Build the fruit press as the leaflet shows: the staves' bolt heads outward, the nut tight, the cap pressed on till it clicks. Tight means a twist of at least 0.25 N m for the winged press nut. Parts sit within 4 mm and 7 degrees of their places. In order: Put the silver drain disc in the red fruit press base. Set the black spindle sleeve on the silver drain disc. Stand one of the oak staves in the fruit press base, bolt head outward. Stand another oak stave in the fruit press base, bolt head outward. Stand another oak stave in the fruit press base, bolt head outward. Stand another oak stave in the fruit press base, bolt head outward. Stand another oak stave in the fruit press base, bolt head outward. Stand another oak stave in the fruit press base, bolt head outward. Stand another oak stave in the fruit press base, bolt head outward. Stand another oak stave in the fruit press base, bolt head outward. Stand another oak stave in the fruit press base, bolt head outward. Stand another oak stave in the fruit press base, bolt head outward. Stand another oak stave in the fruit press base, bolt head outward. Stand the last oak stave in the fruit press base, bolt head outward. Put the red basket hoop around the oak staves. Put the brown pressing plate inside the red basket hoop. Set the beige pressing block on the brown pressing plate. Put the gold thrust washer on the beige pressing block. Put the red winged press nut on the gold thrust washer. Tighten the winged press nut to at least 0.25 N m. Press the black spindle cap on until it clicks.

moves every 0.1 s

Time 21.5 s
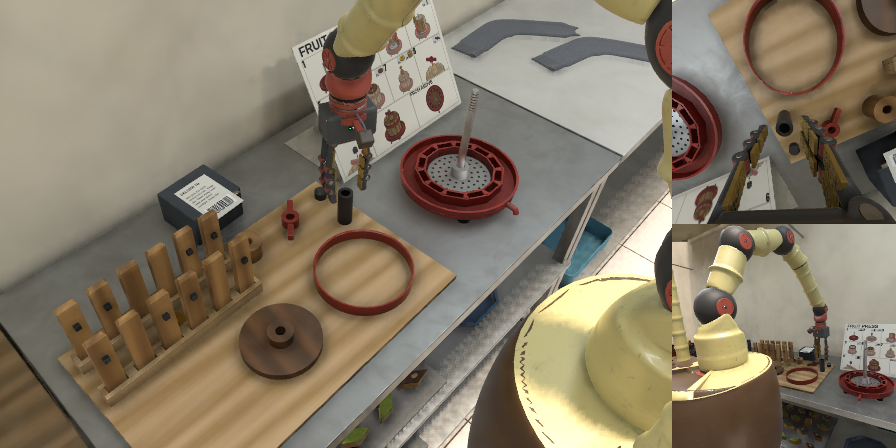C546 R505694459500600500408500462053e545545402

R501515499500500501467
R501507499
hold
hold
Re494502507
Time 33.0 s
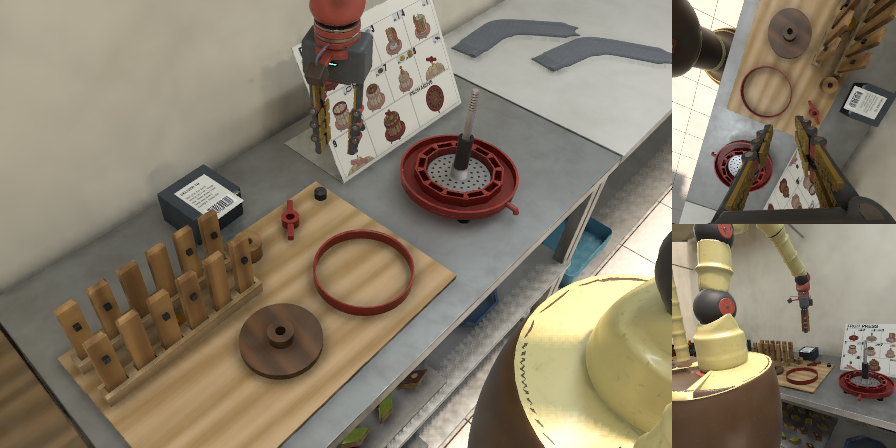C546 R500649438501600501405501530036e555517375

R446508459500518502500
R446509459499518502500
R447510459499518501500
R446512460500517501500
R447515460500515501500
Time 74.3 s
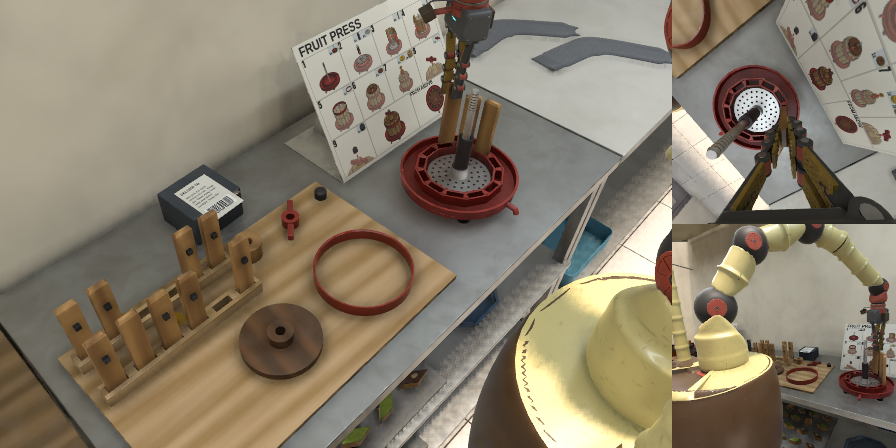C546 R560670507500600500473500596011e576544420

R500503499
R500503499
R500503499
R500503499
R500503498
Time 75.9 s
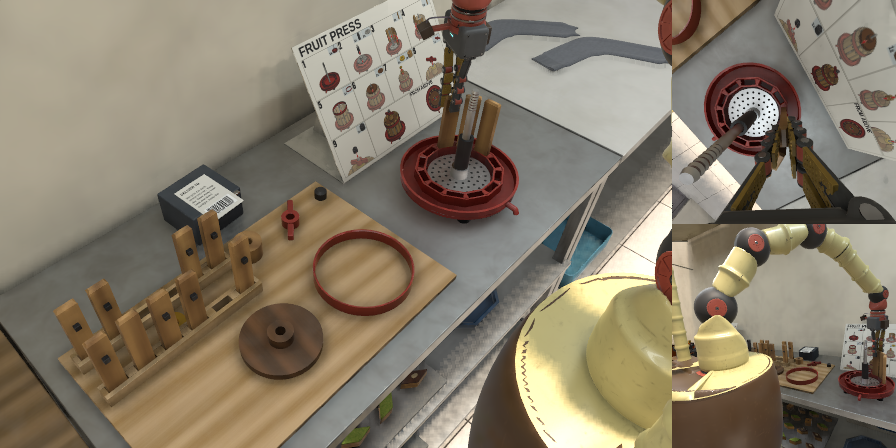C546 R560678507500600500473500596011e575548422

R500499498500500500514
R500499498500500500513
hold
hold
hold
hold
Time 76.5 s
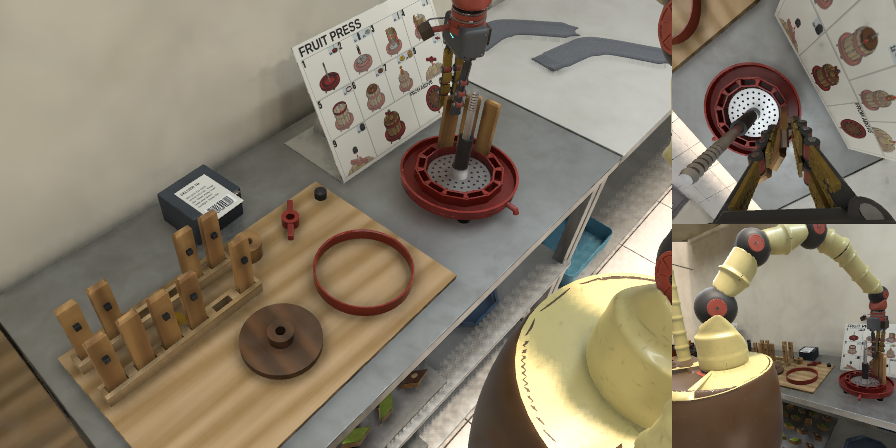C546 R560678507500600500473500596024e575548422

R499496499
R499490499
R500481499500500500512
R500467498
R497455496
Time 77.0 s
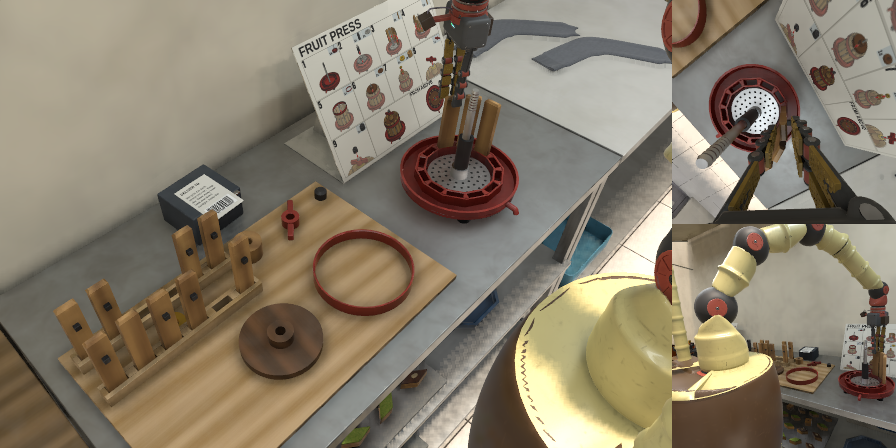C546 R560671507500600500473500596025e576544420

R490447490500499500500
R482450481500498500500
R470463470500497500500
R461478462499496500500
R454491455499494500500
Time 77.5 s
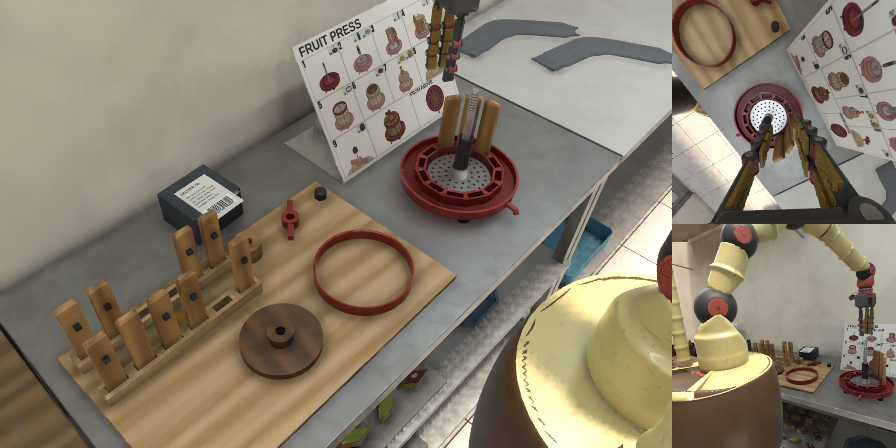C546 R550651498500600501470499595036e572530407

R452498452499494500500
R451500451499494500500
R451500451499494500500
R450500450499494500500
R450500450500494501500
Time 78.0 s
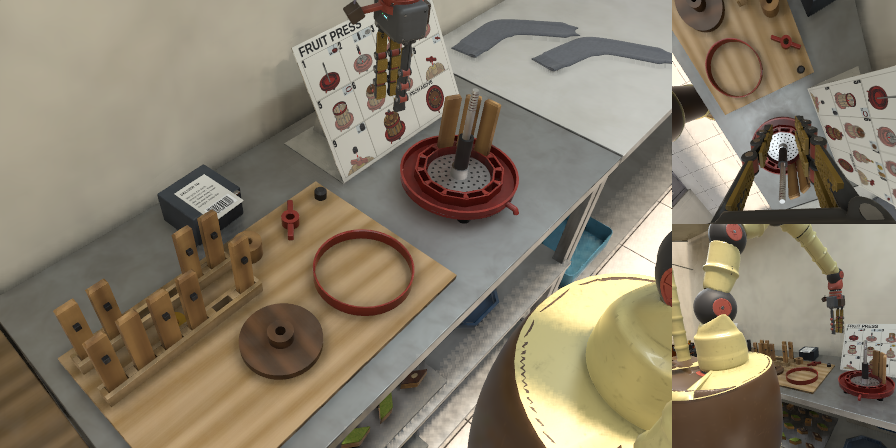C546 R522651470501600500458500591036e562523393

R451501451500493501500
R451501451499493501500
R451500451499494500500
R451501452499494501500
R451501452499494501500
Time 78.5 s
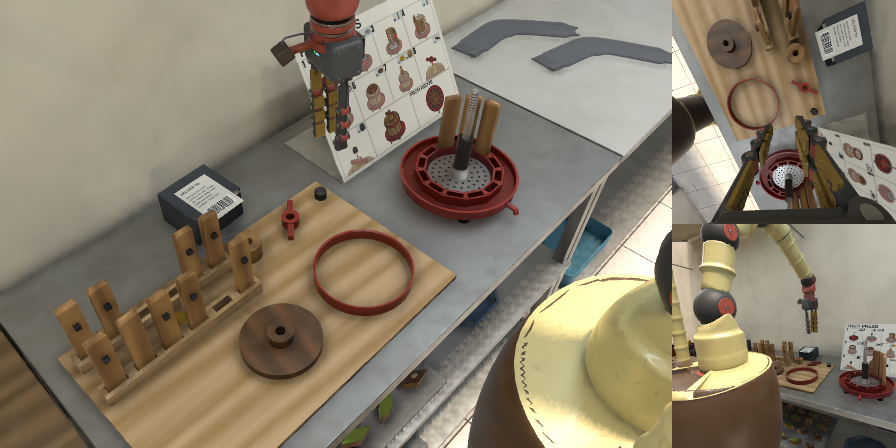C546 R496652445501600501448500585036e551521380

R452501451499494501500
R452501451499493501500
R452501452499493501500
R451502452499494501500
R451503452499494501500
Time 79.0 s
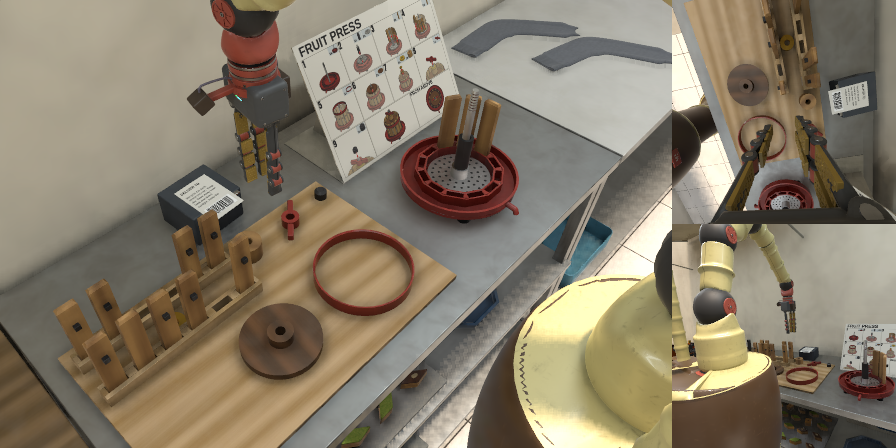C546 R470653419501600500438500579036e539523371

R452503452500494501500
R452504452500494501500
R452505452499494501500
R452507453499494501500
R452509453499495501500
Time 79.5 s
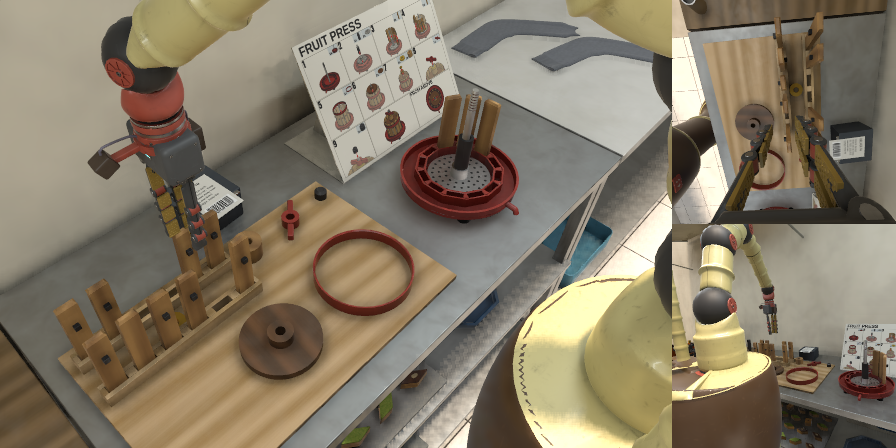C546 R444656394501600501430500571036e525529361

R453511454499496501500
R458514459
R467517467
R480517479
R491514491500500502500
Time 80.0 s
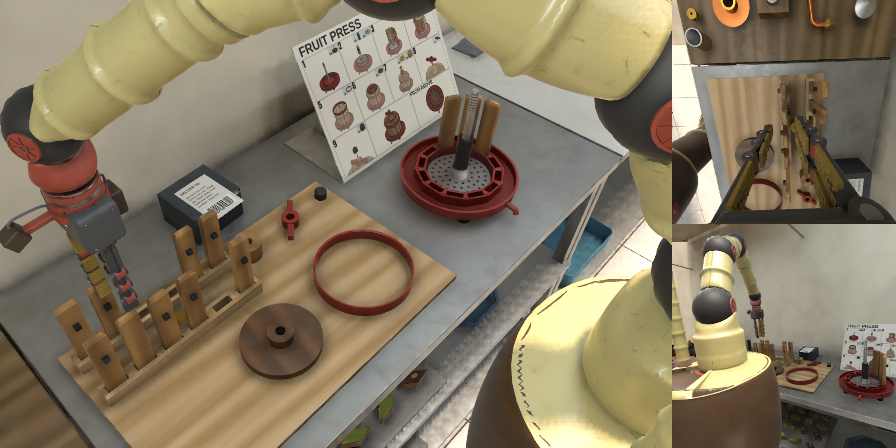C546 R424665374502600500427501569036e511540354

R499507498
R501501500
hold
hold
hold
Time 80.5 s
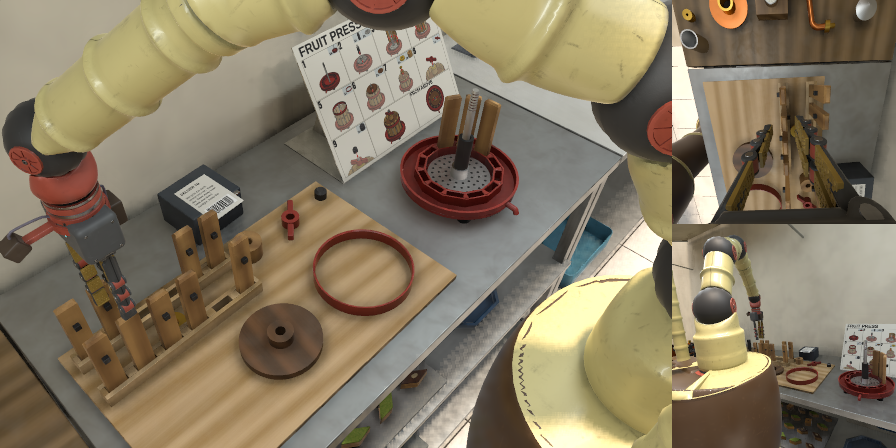C546 R424667374500600500427500569036e510541354

hold
hold
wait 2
R502498500
R503498501
R504498501
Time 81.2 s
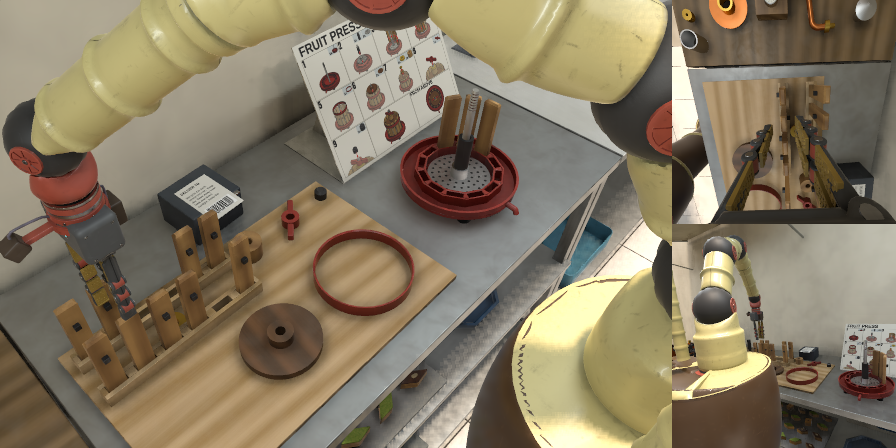C546 R424667374500600500427500569036e510541354

R503498501
hold
hold
R501505500
R501513499
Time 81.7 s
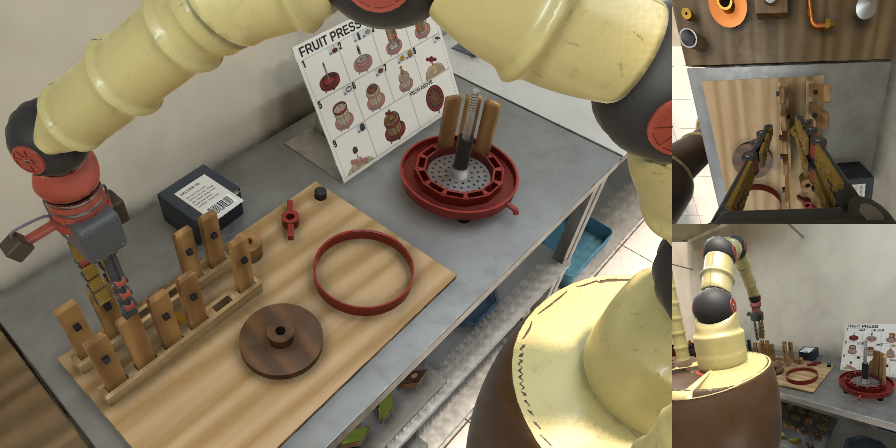C546 R424667374500600500427500569036e510541354

R502524499
R502529500
R502525500
R502516500500500500472
R502505500
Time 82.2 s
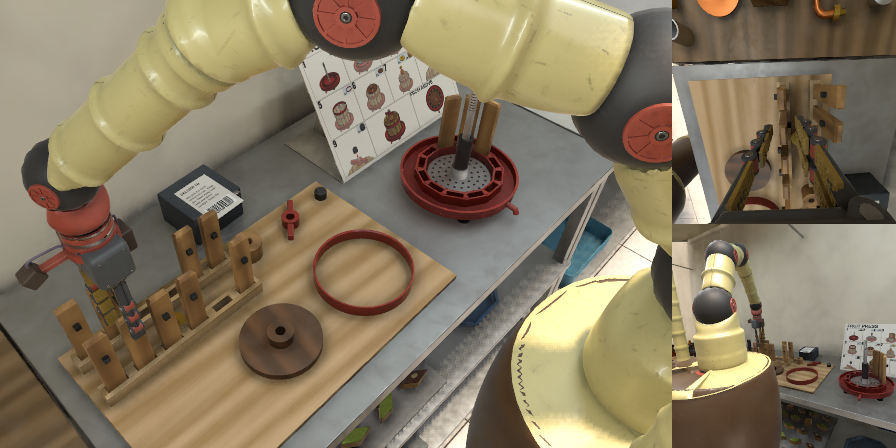C546 R424681374501600500427500569036e505548355

R503500499
hold
hold
hold
hold
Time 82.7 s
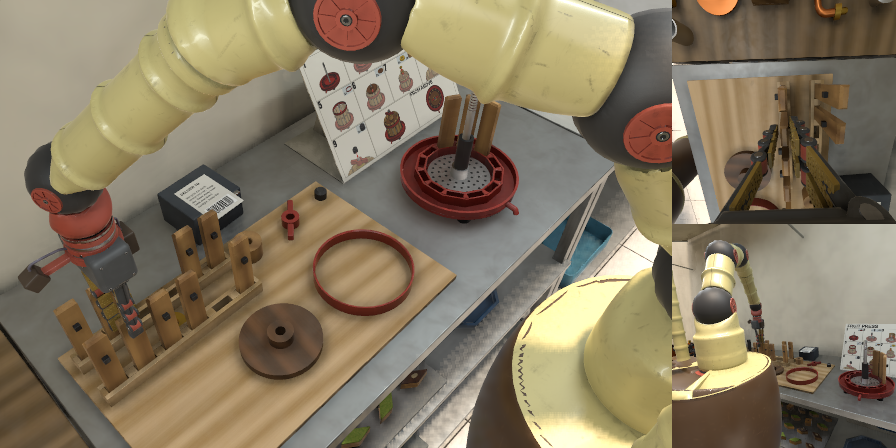C546 R424681374500600500427500569014e505548355

hold
hold
hold
R502497500500500501495
R501492500
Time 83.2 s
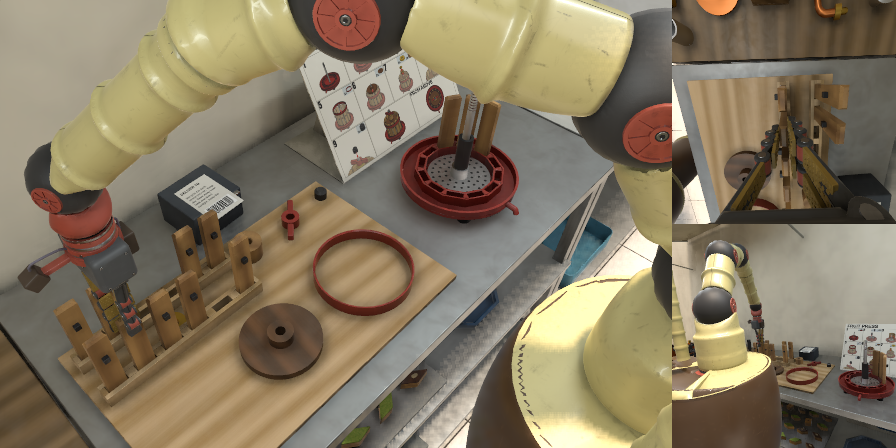C546 R424681374500600500427500569011e506548355

R501483500
R501469500
R501455500
R501442500
R502434500
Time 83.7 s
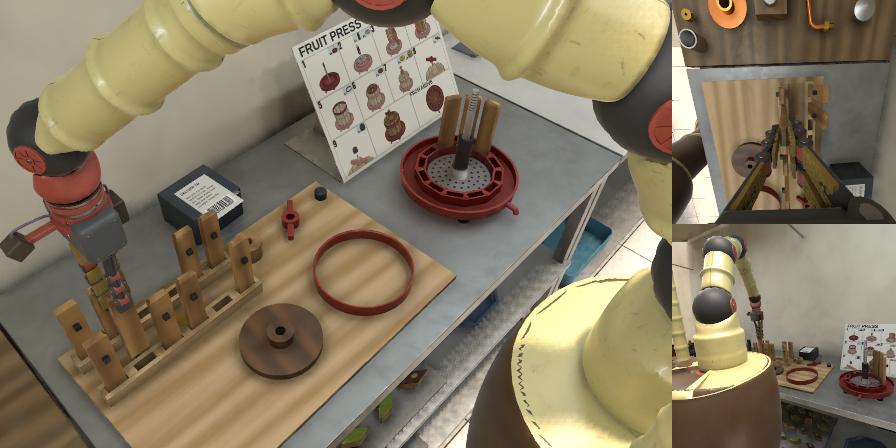C546 R424664374499600500427499569011e512539353

R502431500
R502431501
R501430501
R502430502
R503430502
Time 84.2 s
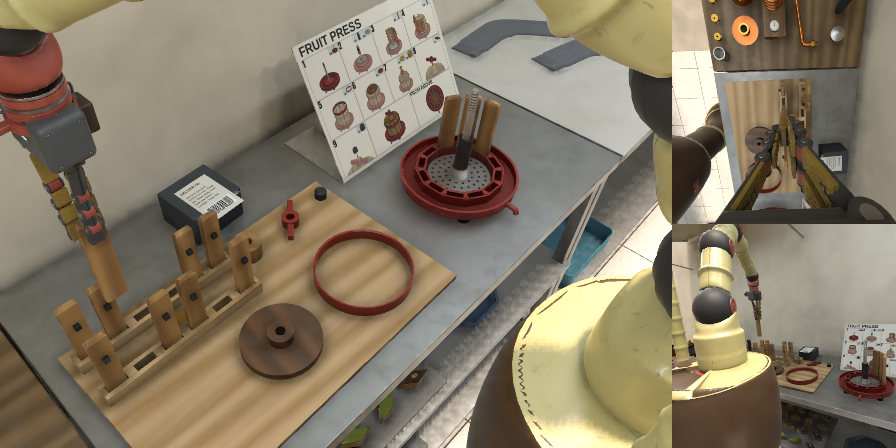C546 R424628375499600500427499569011e522525351

R504431503
R504433504
R506439505
R508453507
R511468509
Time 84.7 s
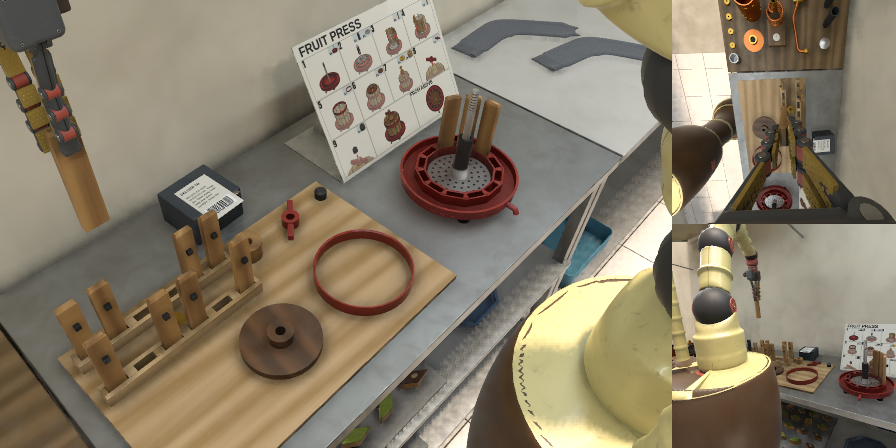C546 R427597377499600500427499569011e529518351

R518489516
R526505523
R535516533
R542518540
R546521543
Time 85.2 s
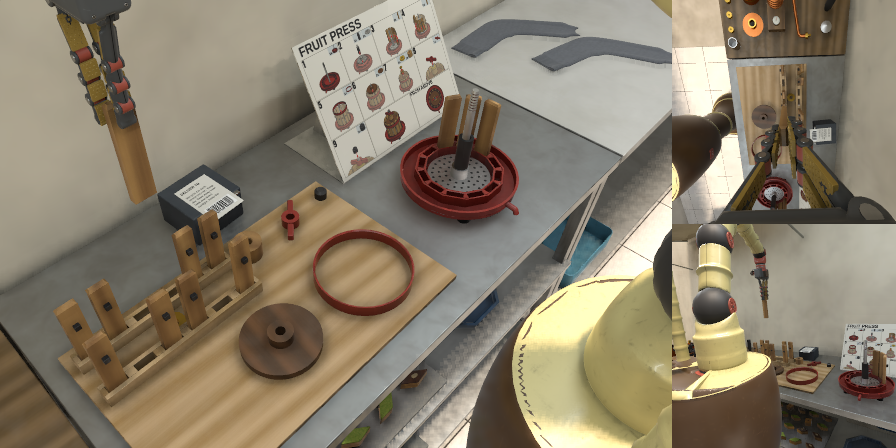C546 R440600391499600500427500569011e538513355

R547522544
R546522544501501499500
R546523544
R546523543
R546523543
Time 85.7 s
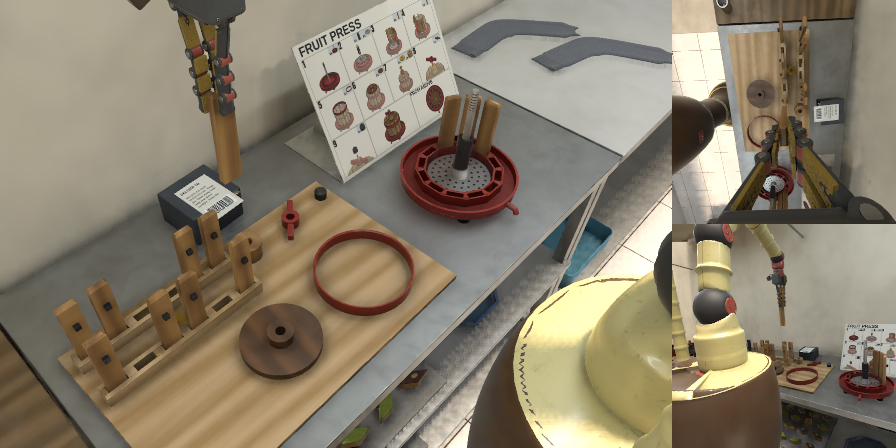C546 R462612412500600500428500569011e549511362

R547522544
R547522544
R546522544
R546523544
R546523544
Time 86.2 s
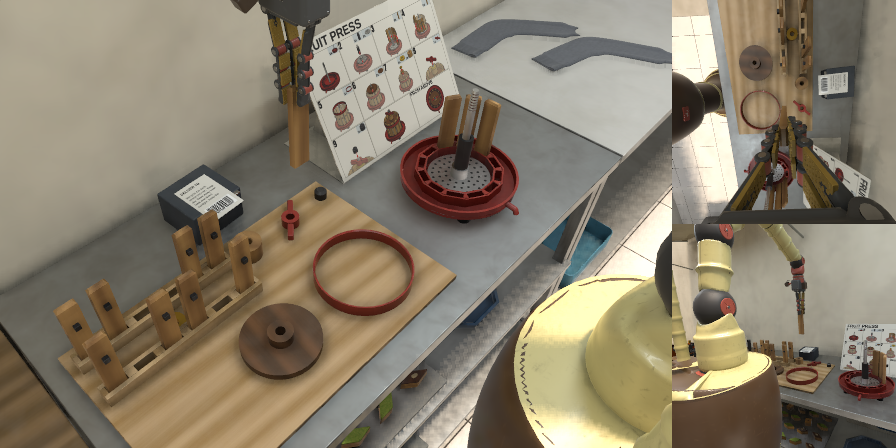C546 R488626438500600500428500569011e555513371

R547522544
R547523544500500500500
R546523544
R546523544
R546522545
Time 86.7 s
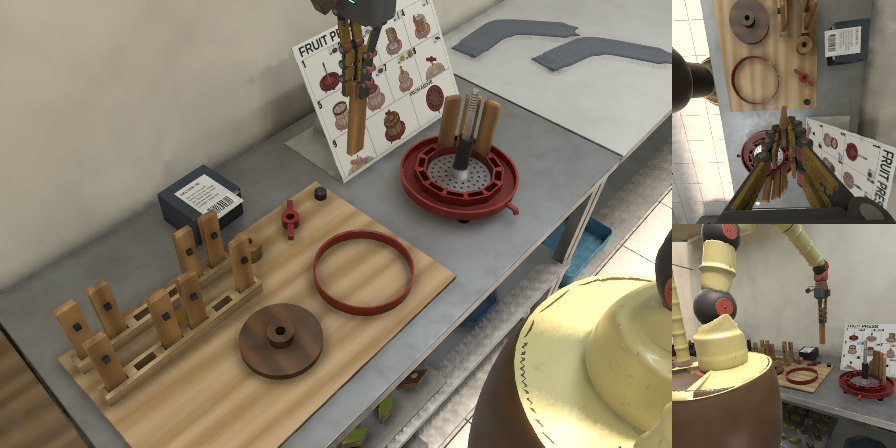C546 R509638460499600499428500569011e560518385

R546523544
R546524544
R546523544
R545523544
R545523543
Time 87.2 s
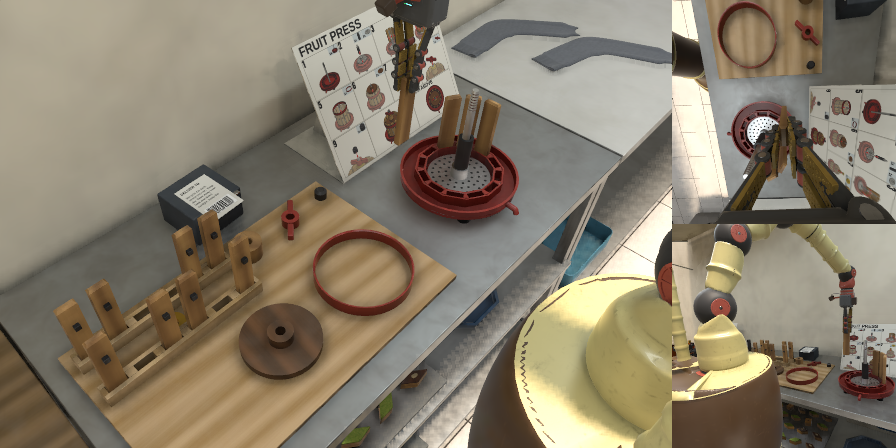C546 R535652486499600499428501569011e567528402

R543523541
R535523534
R525524525
R513522513
R504517504
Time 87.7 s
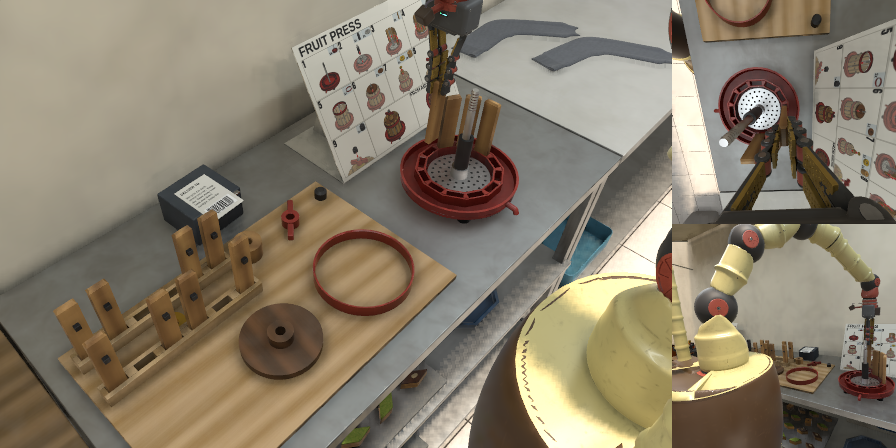C546 R551665502500600499428501569011e572540416

R499508499
hold
R499498499
hold
hold
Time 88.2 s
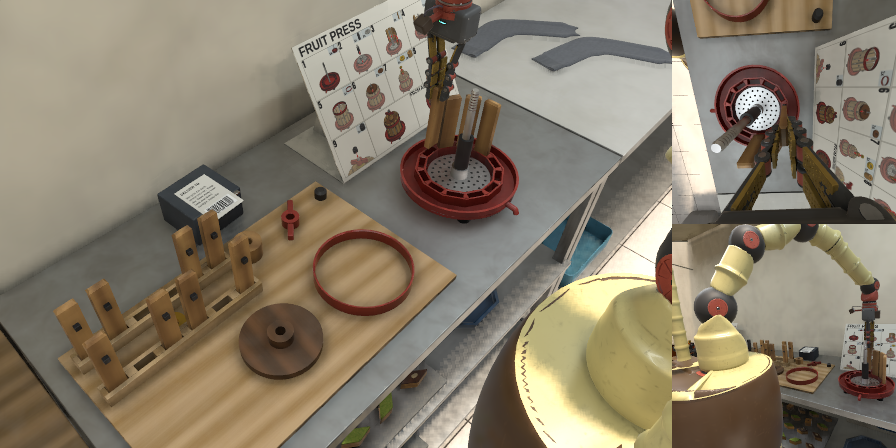C546 R551668502500600500428500569011e572541417

hold
R500498498
hold
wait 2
R499498498
R498498497
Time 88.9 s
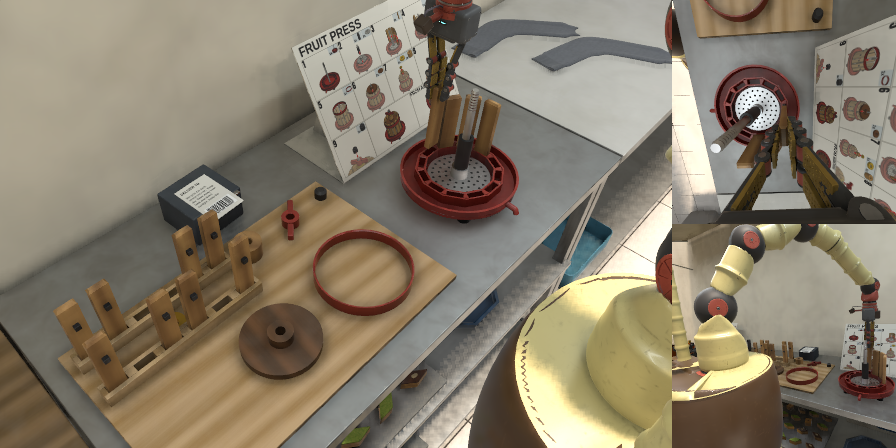C546 R551668502500600500428500569011e572541417

hold
hold
hold
R500499499
R500501499
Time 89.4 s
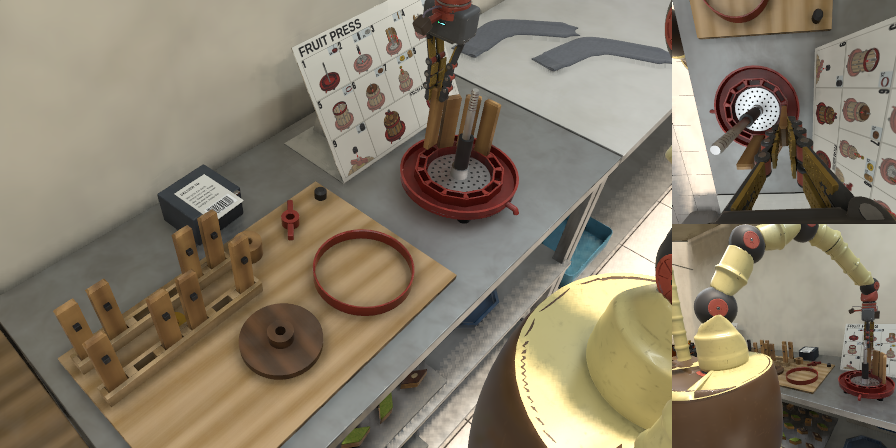C546 R551668502500600499428500569011e572541416

R500503499
R500504499
R500503498
R500503498
R500503498
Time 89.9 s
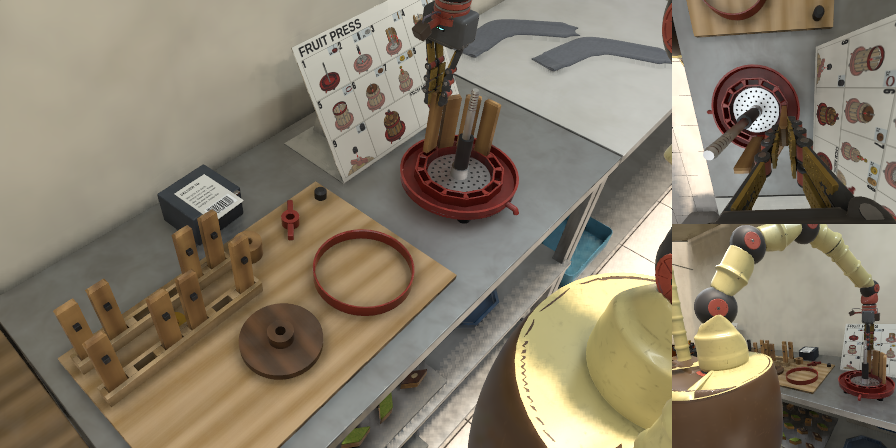C546 R551671502500600499428500569011e571543417

R500504498
R500503499
R500503499
R500503498
R500504498501500500500
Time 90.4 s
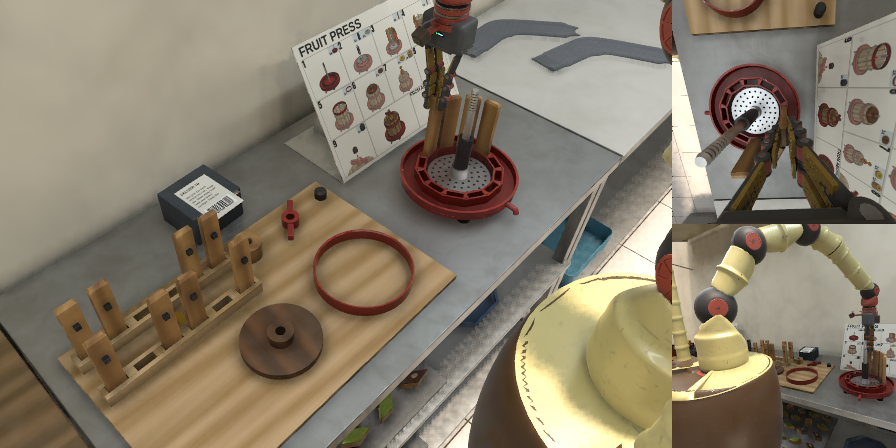C546 R551674502500600500428500569011e571544418

R500504498
R500504498
R500504499
R500503499
R500503499
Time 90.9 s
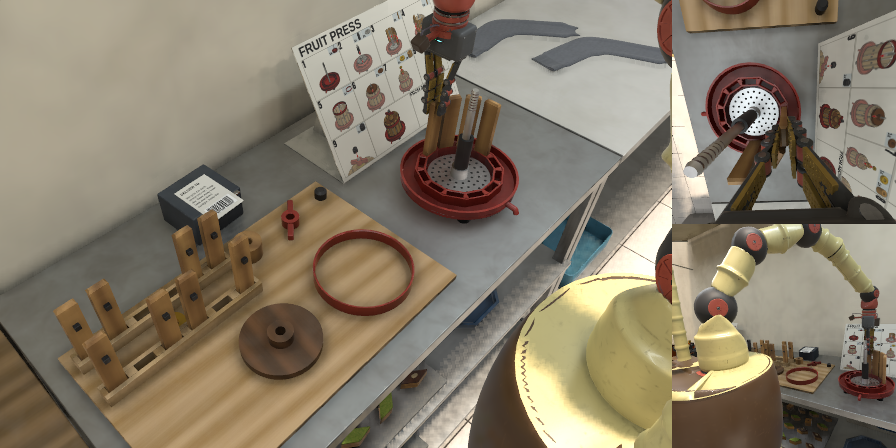C546 R551677502500600500428500569011e571546419

R500503498
R500503498
hold
R500498499
hold
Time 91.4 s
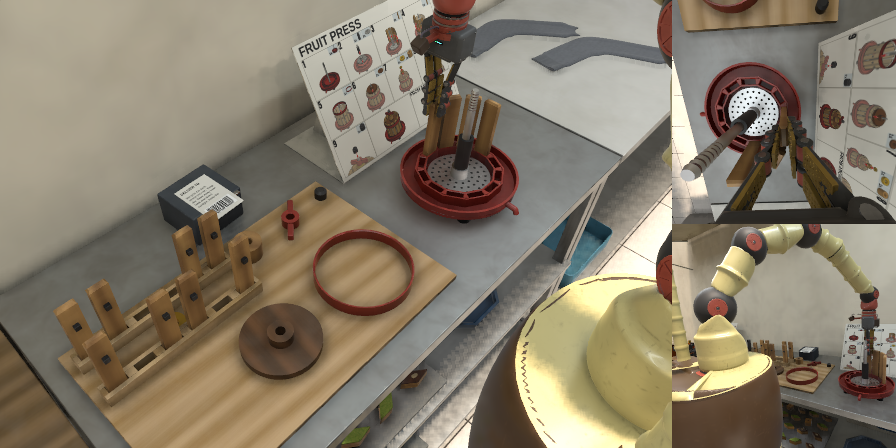C546 R551677502500600500428500569011e571546420

hold
hold
hold
hold
R500499498500500500514
R500498498500500500513
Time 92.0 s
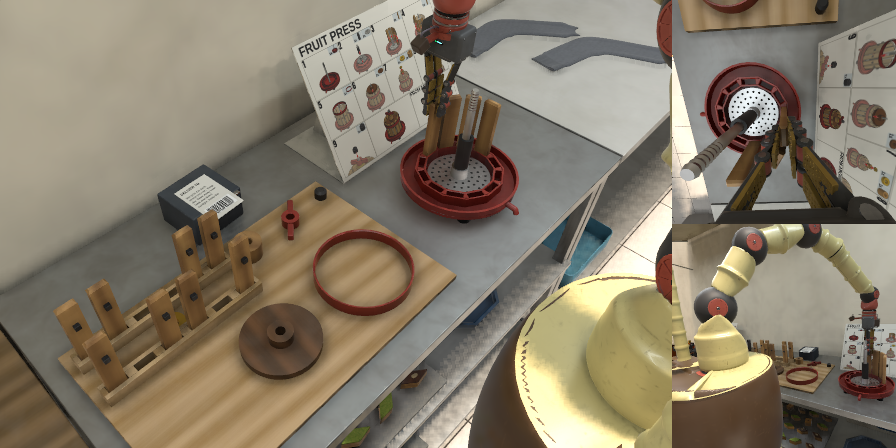C546 R551677502500600500428500569011e571546420

hold
hold
hold
hold
hold
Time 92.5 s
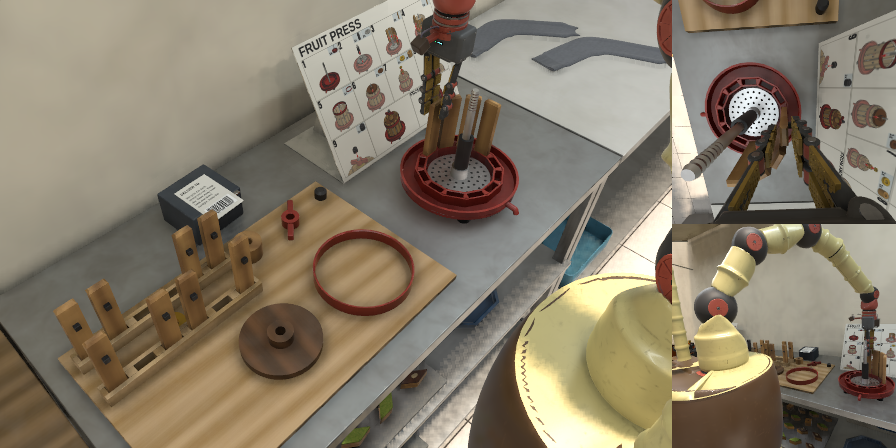C546 R551677502500600500428500569024e571546420

R500494499
R500487499500500500512
R499474498
R498462496500499500500
R490457489501493500500
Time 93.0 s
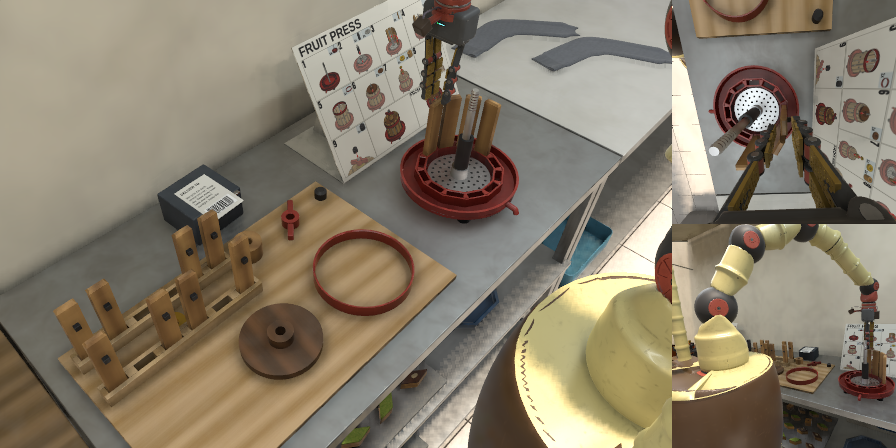C546 R550666501500600500427500568028e572541416

R481461480500485500500
R470473470500474500500
R463485464499463500500
R459493460499457500500
R459496460499455500500
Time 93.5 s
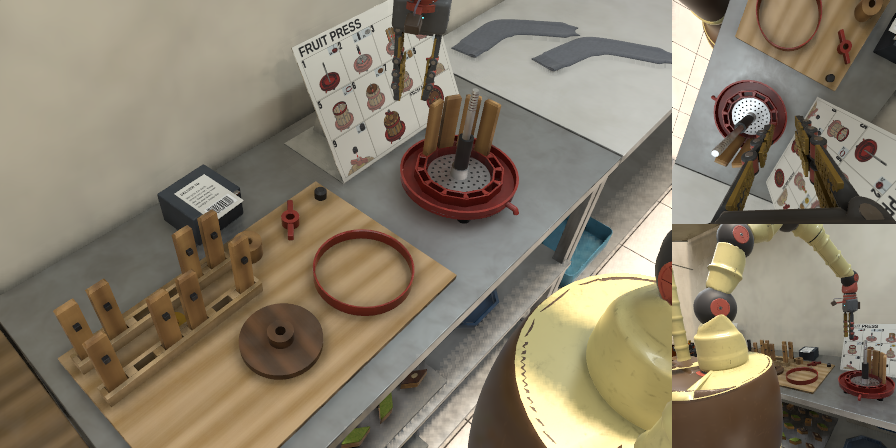C546 R533656484500600500401500516036e566530404

R460498459500454500500
R460498459500454500500
R460498459499455501500
R460497460499455501500
R460498460499455501500
